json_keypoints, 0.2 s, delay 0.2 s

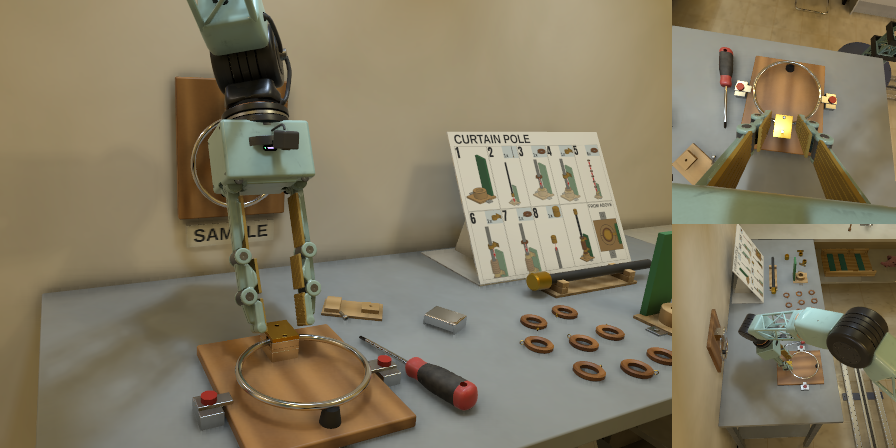R 648 -619 76, -46 0 -89, -1 100 0, 50. Camera 44 -387 383, 86 -43 -28, -43 -90 6
{"arm": {"points": [702.3, -618.4, 182.9, 648.0, -653.6, 76.0, 647.4, -583.7, 76.1]}}

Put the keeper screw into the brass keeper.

{"arm": {"points": [706.1, -662.4, 223.3, 665.1, -696.4, 110.2, 674.3, -627.1, 107.7]}}
